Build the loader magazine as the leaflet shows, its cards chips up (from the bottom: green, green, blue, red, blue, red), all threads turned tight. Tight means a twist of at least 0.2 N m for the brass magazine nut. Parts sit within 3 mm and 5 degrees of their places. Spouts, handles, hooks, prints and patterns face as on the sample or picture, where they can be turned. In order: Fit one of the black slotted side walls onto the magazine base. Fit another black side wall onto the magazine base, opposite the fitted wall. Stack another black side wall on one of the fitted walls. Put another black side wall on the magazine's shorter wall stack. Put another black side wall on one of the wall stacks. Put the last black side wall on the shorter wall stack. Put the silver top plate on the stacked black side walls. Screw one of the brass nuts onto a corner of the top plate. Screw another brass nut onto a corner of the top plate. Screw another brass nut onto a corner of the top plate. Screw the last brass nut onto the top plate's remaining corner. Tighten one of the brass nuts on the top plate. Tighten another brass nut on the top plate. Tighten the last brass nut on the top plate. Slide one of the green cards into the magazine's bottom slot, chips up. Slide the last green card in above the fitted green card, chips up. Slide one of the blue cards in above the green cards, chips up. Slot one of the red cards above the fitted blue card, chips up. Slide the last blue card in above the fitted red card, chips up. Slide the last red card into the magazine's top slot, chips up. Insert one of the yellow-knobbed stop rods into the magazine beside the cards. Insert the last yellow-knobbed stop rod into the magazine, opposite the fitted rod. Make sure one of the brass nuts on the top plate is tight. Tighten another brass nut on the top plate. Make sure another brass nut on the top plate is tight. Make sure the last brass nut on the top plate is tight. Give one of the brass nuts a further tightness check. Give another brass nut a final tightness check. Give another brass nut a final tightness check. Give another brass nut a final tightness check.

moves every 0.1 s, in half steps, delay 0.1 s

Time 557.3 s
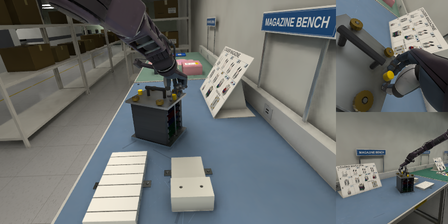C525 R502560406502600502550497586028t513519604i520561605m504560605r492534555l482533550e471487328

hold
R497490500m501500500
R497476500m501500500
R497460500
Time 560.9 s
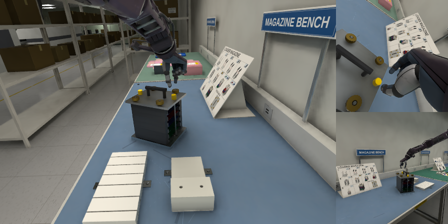C525 R502547406502600502550497586018t513517604i513560605m505536562r492533555l482533550e474482324

R478508486
R462516473499500502500
R448522462499500502500
R445530459497500503500
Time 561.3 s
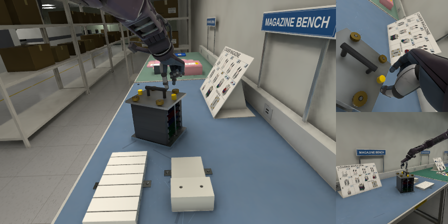C525 R498549403501600501551498586020t513516604i513562605m505536562r492534556l482533550e473483319

R453540466e491514474
R468542479497500500500
R484540491
R493530499
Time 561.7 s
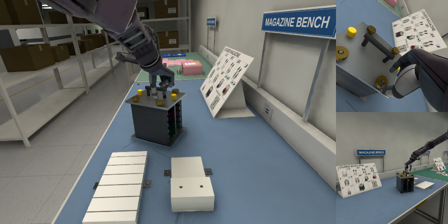C525 R490557397500600500551500586020t513516604i513562605m505536562r492534556l482533550e471486316

hold
hold
hold
Rt500506500i500496500
R499498502
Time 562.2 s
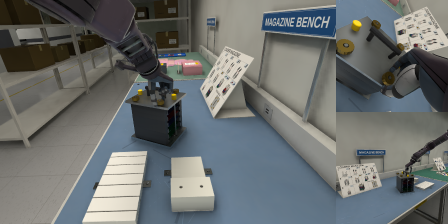C525 R490559397500600500551500586020t513516604i513562605m505536562r492534556l482533550e470487316

Ri500496500
Rt500505500i500496500
Rt500499500i500496500
R497500500500502500500t500501500i500499500
R499500502500510500500t501508498i501493498m500500499r500500499l501500499
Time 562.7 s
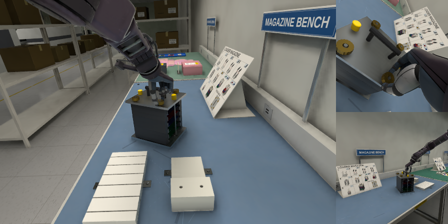C525 R490559397500600500551500586013t513521605i513558606m505536562r492534556l482533550e470487316

R497500500500520500500t501517495i502486495m500500497r500500497l501500498
R497498500500526500500t502522493i503481493
R497498500500526500500m500500497l500500498
Rm500500497r500500498l500500498
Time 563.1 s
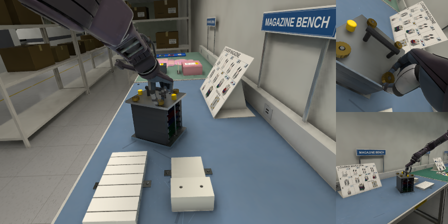C525 R490560397500600500561501579010t511523604i514556605m505536560r492534553l482533548e469490317

R499498502501508498500i501481494r500500498
Rt505520493m500500497r500500498l501500498
hold
Rt506521493i502482494m500500497r500500498l500500498
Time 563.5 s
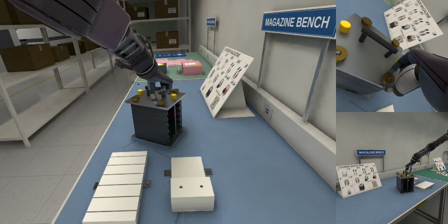C525 R490559397500600500565500576010t510523604i513556605m505537556r492534551l482533546e469491317

Rt508530487i505473488r500500498
Rt508536482i506467483m500501498r500501498l500500498
R498498499500504500500t509538480i507466481l500501498
R498498499500510500500t509538480i507466481m500501499r500501499
R498498499500514500500r500501499
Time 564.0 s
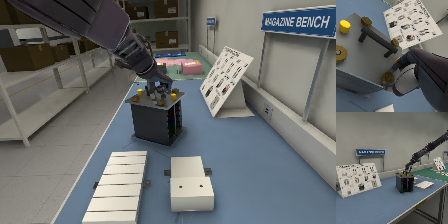C525 R490560397500600500567500575010t510524604i514555605m505538553r492535548l482534543e468491317

R499498502498516499500
R499498502500514500500
hold
R498498499t512538480r499501499l500501500
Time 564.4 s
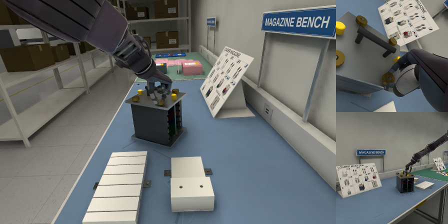C525 R490559397500600500572500569010t508524604i514555605m505538553r492535548l482534543e468492317

hold
hold
R498498499498508499500
R498498499498516499500t513538479
R498498499500522500500
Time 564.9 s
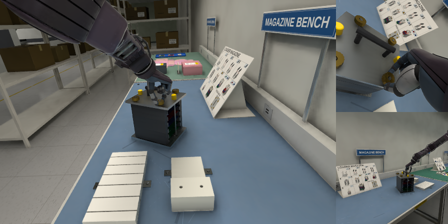C525 R490559397500600500575500566010t509524604i514555605m505538553r491536547l482535543e467493318

R498498499500520500500
R498498499500514500500
Rt515538479
hold
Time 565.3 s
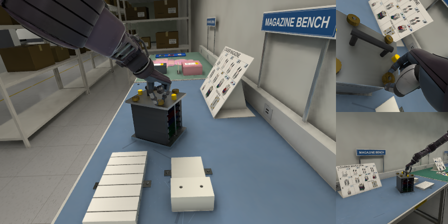C525 R490559397500600500581500559010t507524604i515555605m505538553r491536547l482535543e466494318

hold
R498498499500504500500t517538479i506466481
R498498499500506500500
R496498502500506500500
R494498508500506500500i507467483
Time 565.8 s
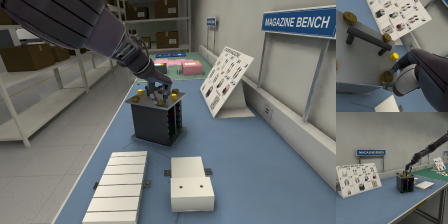C525 R492560395500600500582500557008t514525604i513553604m505538553r491536547l482535543e466494318

R489498517t508536480i507470484
R486496522502500501500t501533482i506471483
Rt501526485i504481488
Rt502527484
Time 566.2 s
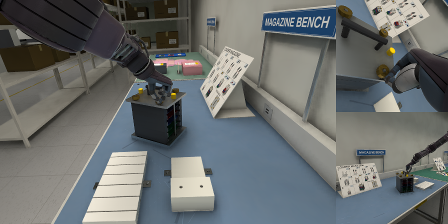C525 R491560395501600499584500555000t516535601i515539599m505538553r491536547l482535543e466494319

Rt497493503i498510506m500499510r501498508l501498507
R490496518i498509506
R490488518i499507505
R492482519i499503503
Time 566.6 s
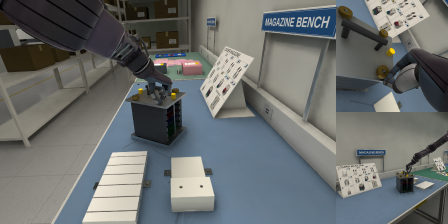C525 R491559395500600499584500555000t513529604i515541603m505536561r492534554l482533549e466494318

R493478520t500506499i500499500
R493482518t502521493i503485492m500500498r500500499l500500499
Rt504533483i507470480m500500497r500500497l500500498
Rt505534479i507470477
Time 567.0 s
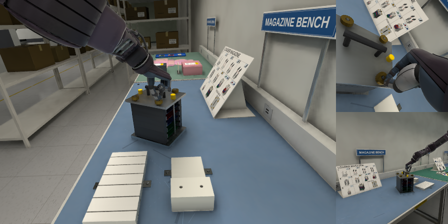C525 R490556398500600500583500556000t512534603i515540604m505537561r492534554l482533549e467493319

R498498496m500500497r500500498l501500498
Rt504496503i499507504m500500503r500500503l500500502
Rt503486508i497520512m500499503
Rm500499503
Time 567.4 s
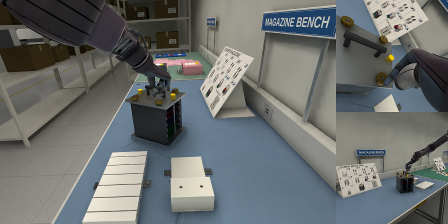C525 R491556397500600500583500556000t508544600i516531600m505537561r492534554l482533549e467493318

Rt504492503i499509504
R497498500t504495501i500506502m500500499r500500499l500500499
R498496499m500500498r500500498l500500498
Ri501504502m500500497r500500497
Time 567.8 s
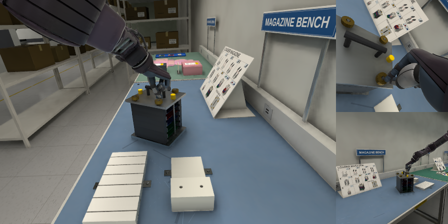C525 R490556397500600500583500556000t507542600i516534602m505536562r492534555l482533549e467493318

Rt504496502l500500498
Rm500500498r499500498
Rt503497501m500500498l500500498
Ri501506502
Rl501500500
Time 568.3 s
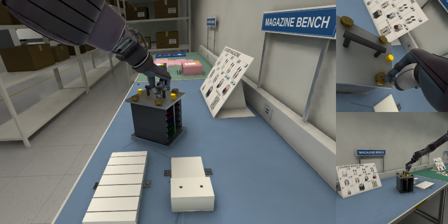C525 R491555397500600500583500556000t508541600i517534602m505537558r491534552l482533547e467493318

Ri501505502l501500500
R496500502t502496502
R494500508t502490503i501509504m500500501r500500501l500500501
R490500512t501480503i500519505m500500503r500500502
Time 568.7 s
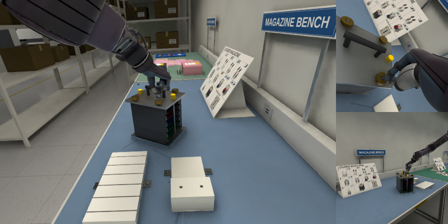C525 R490556397500600500583500556000t508539601i517537604m505536558r491534552l482533547e467493318

R491498511t501476502i499526503m500500505r500501503l500500502
Rt501482501r500500502
Rt501491500i498511499r500500502
Rt502497500l500500501
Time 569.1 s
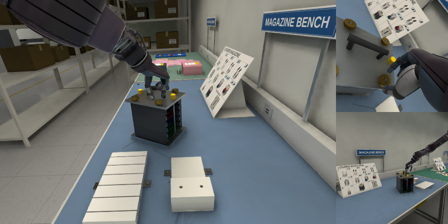C525 R489555398500600500583500556020t510516603i516562607m505536563r491534555l482533549e467494320

Ri498501499
R497504500t501500501
R497514500i498499500l501500501
R497520500t501501501
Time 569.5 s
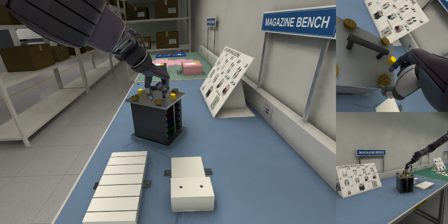C525 R489556398500600500583500556021t511515604i514563606m505536563r491534555l482533550e466494320

R497520500i499499500
R497514500t501501500
hold
hold
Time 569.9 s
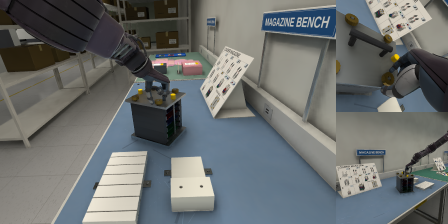C525 R489559398500600500583500556019t512517604i513562606m505536563r491534555l482533550e465495320

hold
R497480500t500499500
R492464504500494500500
R470460517500470500500
R443470533500442500500
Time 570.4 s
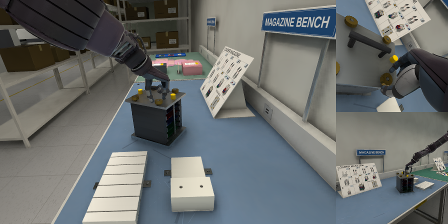C525 R489556399500600500582500558020t512516604i513562606m505536563r491534555l482533550e467493319

R419484547500416500500e516476509
R409496552500408500500e517474520
R418508548500414500500
R432520540500430500500
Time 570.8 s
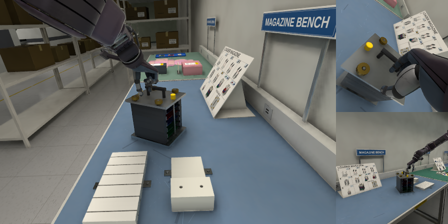C525 R474553407500600499542500591020t512516604i513562606m505536563r491534555l482533550e469489322

R459532523500458500500
R481536510
R494526500
hold
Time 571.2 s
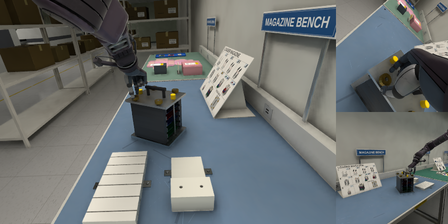C525 R468559411501600499518501598020t512516604i513562606m505536563r491534555l482533550e469490326

hold
hold
Rt501505500i500493499
hold
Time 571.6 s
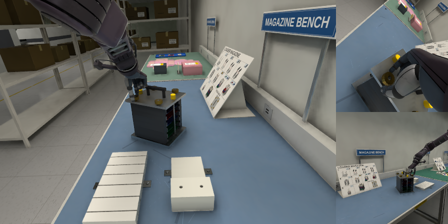C525 R468560411500600500518500598019t512517604i513561606m505536563r491534555l482533550e469491326

hold
Rt500504500i499501500
Rt500502500i500497500
R497498500500502500500t500509498i501489497m500500498r500500498l500500499
R499498502500510500500t502516495i503481494m500500497l500500498
R499500502500518500500t502519494i503480493r500500497
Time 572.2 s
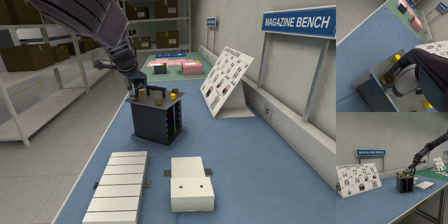C525 R468559411500600500519500598012t513521604i513557605m505536562r491534555l482533549e468491326

R497498500501524498500t502520494i503480493m500500497l501500498
R497498500501526498500t501520494r500500498l501500498
Rm500500497r500500498
R497498500500508500500r500500498l500500498
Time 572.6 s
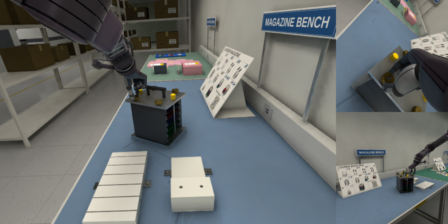C525 R468560411500600500534500594011t512522604i513555605m505537558r492534552l483533547e466494325

hold
Rm500500497r500500498l500500498
hold
Rt505530488i505472487r500501498l500501498
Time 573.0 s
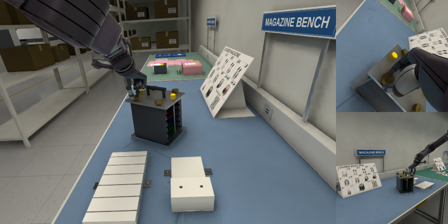C525 R468559411500600500535500594011t511522604i513555605m506537555r492534550l482533545e466494325

Rt506536483i506466482m500501499
R498498499500504500500t507537482i507465481m500501499
R498498499500510500500r500501499l500501499
R497498500500514500500t506537481
R497498500500516500500
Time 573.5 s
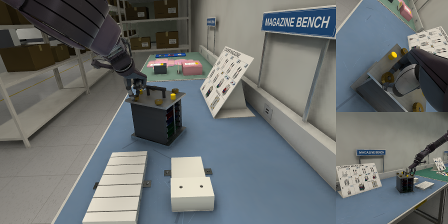C525 R468559411500600500540500592010t511523604i513555605m506538553r492535548l482535543e465495325

R497498500500512500500
hold
hold
R500498500500502500500
Rt509536481r500501499
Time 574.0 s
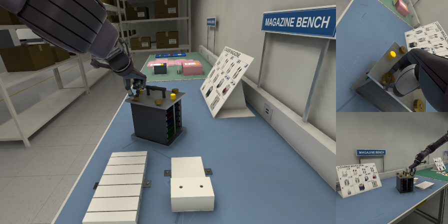C525 R468559411500600500544500590010t510523604i513555605m506538553r492535548l482535543e465496325

hold
hold
R500498500500510500500
R499498502500520500500
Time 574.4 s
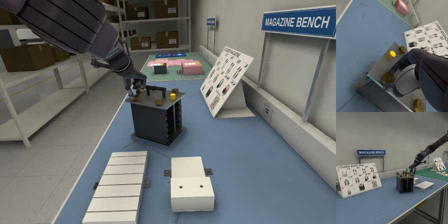C525 R468559411500600500546500589010t511523604i513555605m506538553r492536547l482535543e464497325

R497500500500526500500
R497498500500526497500
hold
R499498502500508500500t511536481
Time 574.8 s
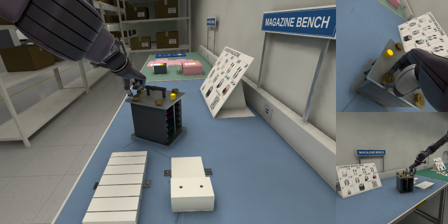C525 R468559411501600500559500581010t509524604i513555605m506538553r492536547l482535542e462500326

hold
hold
hold
hold
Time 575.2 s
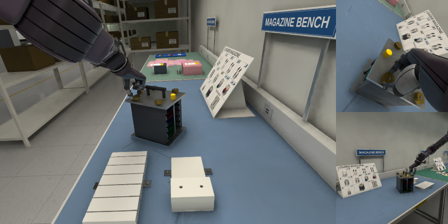C525 R468559411500600500559500580010t511523604i513555605m506538553r492536547l482535543e462500326

R497500500498508499500
R497500500498516499500
R497500500500522500500
R497498500500522500500e494506508
R497498500500516500500
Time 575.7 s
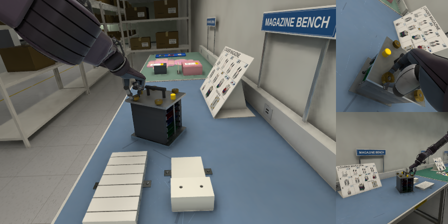C525 R468560411500600500567500574010t510523604i513555605m506538553r492536547l482535543e460501327

hold
hold
Rt512536481i507465481
hold
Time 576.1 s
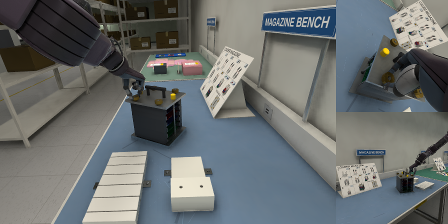C525 R468559411500600500570500571010t510523604i513555605m506538553r492536547l482535542e460501328

R499498502500504500500
R497498500500512500500
R497498500500518500500
R497500500500520500500
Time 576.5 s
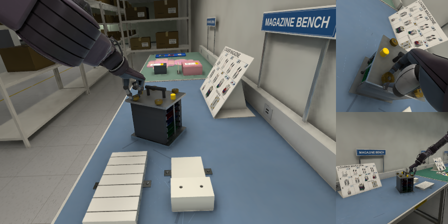C525 R468559411500600500573500568010t511523604i513555605m506538553r492536547l482535542e460502329

R497500500500516500500
hold
hold
hold
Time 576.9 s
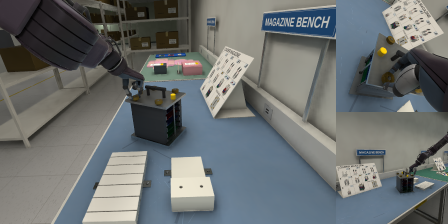C525 R468559411500600500578500562010t511523604i513555605m506538553r492536547l482535542e459503329

R497498500500506500500
R497498500498512499500
R497500500498514499500t512537480
R497500500500514500500
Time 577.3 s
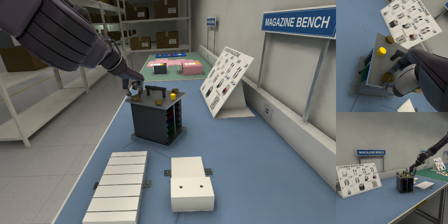C525 R468559411500600500581500558010t511523604i513555605m506538553r492536547l482535543e458504330

hold
hold
hold
R497498500500504500500
R497498500498506499500
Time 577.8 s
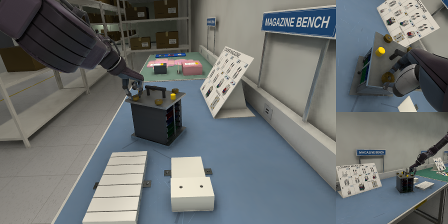C525 R468559411500600500583500555010t511523604i513555605m506538553r492536547l482535542e457504331

R497498500498508499500
R497500500500510500500
hold
hold
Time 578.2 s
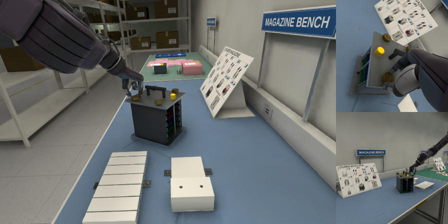C525 R468560411500600500586500552010t511523604i513555605m506538553r492536547l482535543e456505331

hold
R497498500498504499500
R497498500498506499500
R499498502500508500500
R497500500500510500500
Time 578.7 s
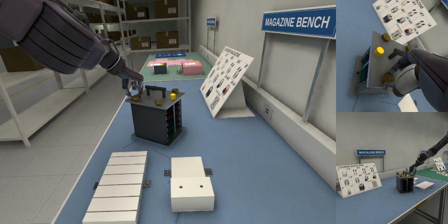C525 R468559411500600500587500550010t511523604i513555605m506538553r492536547l482535542e456505332

hold
hold
hold
R497498500500492500500t508520493i503481493
R497498500500482500500t499500500i500499500
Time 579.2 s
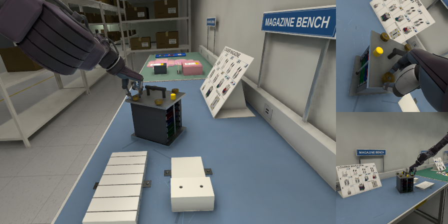C525 R468559411500600500588500548010t511523604i513555605m506538553r492536547l482535542e456505332

R498498499500476500500t500498500i500502500
R498500499500476500500t500496500i499504500
R497500500500484500500t501493500i500506500m500499502r500500501l500500501
Rt501494500i499507500m500500505r500497503l500498504
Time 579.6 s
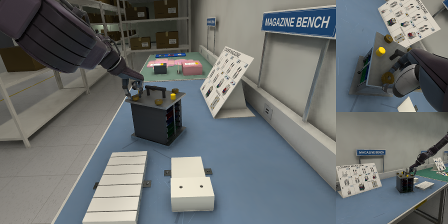C525 R468560411500600500580500560015t511520604i513559605m506538553r492536547l482535543e458504330

Rt501497500i500502500m500499506r500499504l500499503
Rt501500500m500500505r500499503l501499505
Rm500500504r500500505
R499488502m500500503r500500503l500500502e508490499
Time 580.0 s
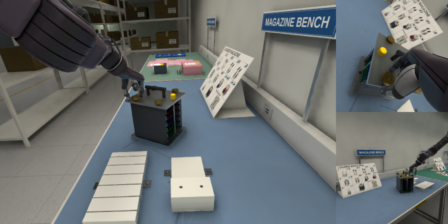C525 R468560411500600500579500561021t512516604i513562605m506537560r492535551l482533547e458504330

R499472502r500500502l500500501
R504448508500494500500r500500502l500500501
R509428521500486500500
R527430546500478500500
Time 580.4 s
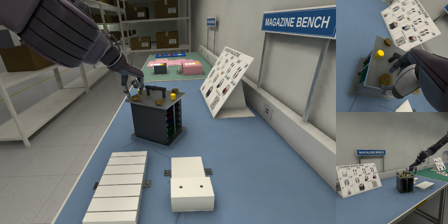C525 R468553412500600500578500563020t512516604i513562605m506536562r492534554l482533549e461500330

R542454577500470500500
R555486599500466500500
R559508607500464500500l500499501
R550530589500468500500
